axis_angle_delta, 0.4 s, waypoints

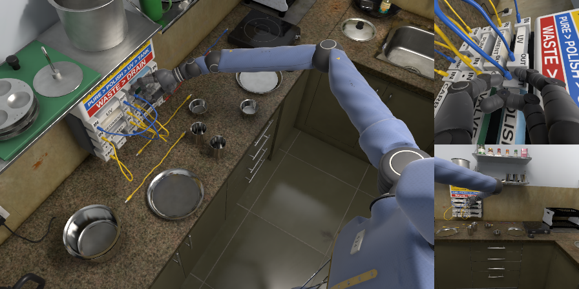R 1039 -510 332, 79 52 -32, 36 3 93, 0, tips 0 -19 170, 15 24 177, -15 -25 119. Base. Camera 414 370 1502, 17 -53 -83, -95 -30 0

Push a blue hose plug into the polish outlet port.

position: -2.1 0.7 0.1; rotation: 0.33 -0.76 -0.56 4.3; thumb: 0.0 0.1 0.0; index: 0.0 0.1 0.1; middle: 0.0 0.0 0.0
base: 0.0 0.0 0.0
